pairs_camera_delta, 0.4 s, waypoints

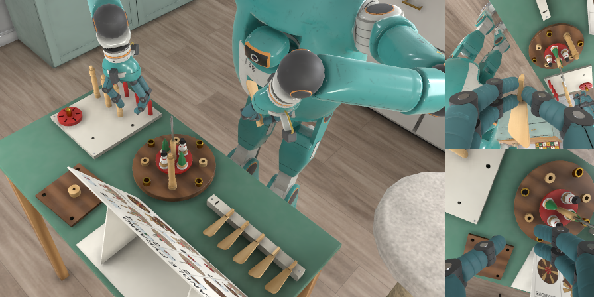R -232 -110 1125, 2 68 74, 96 18 -19, 32, tips 0 -25 145, 12 24 146, -12 24 146. L 79 -67 917, -17 20 96, -96 17 -21, 1, tips 0 10 145, 12 -8 146, -12 -8 147. Base. Camera 976, 4 -66 -75

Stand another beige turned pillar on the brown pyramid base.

R: position x=-70 y=-82 z=+124 rotation rx=-0.2 ry=-0.1 rz=+0.1 thumb thumb_x=+0 thumb_y=+0 thumb_z=+0 index index_x=+0 index_y=+0 index_z=+0 middle middle_x=+0 middle_y=+0 middle_z=+0 | L: position x=+0 y=+0 z=+0 rotation rx=+0.0 ry=+0.0 rz=+0.0 grip=-1 thumb thumb_x=+0 thumb_y=-9 thumb_z=-4 index index_x=+0 index_y=+8 index_z=-3 middle middle_x=+0 middle_y=+10 middle_z=-5 | base forward=+0 left=+0 turn_left=+0.0
